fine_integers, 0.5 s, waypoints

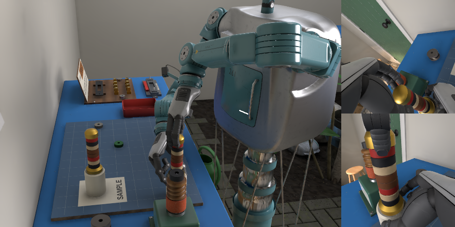R 451 157 78, -20 68 -70, 96 29 0, 34, tips 17 14 124, 17 79 125, 7 45 63. L 447 162 208, 0 0 -100, -68 -74 0, 43, tips 16 -18 124, 24 -76 125, 7 -76 125. Base. Camera 868 946 696, -41 -81 -42, -89 45 1
45089,15696,7773,-14530,-19616,-6103,3359,1653,1358,12413,1669,7909,12549,664,4525,6253,44740,16194,20800,-29266,11403,-51,4328,1553,-1753,12440,2424,-7594,12536,676,-7568,12530,0,0,0

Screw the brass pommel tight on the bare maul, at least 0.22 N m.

45039,15658,7449,-14533,-19689,-5928,1819,1737,4558,11621,1853,4687,11716,668,4430,6333,44766,16191,20758,-27929,14352,-50,2975,1463,-2453,12444,2424,-6756,12537,625,-7015,12539,11,22,0
